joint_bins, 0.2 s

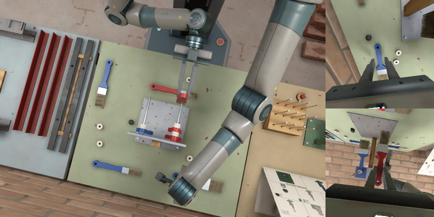R joints 8 11 -78 128 -62 -92 -119, 430 17 202, 96 0 -26, 0 100 0, 22. L joints 54 1 -44 48 28 -96 -62, 735 106 55, 0 14 -99, -100 3 0, 37. Torso joints 845. Base. Camera 594 -15 1166, -10 -3 -99, -22 98 -1

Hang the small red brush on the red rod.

128 128 128 128 128 128 128 0 128 128 128 127 128 129 128 74 128 128 128 128
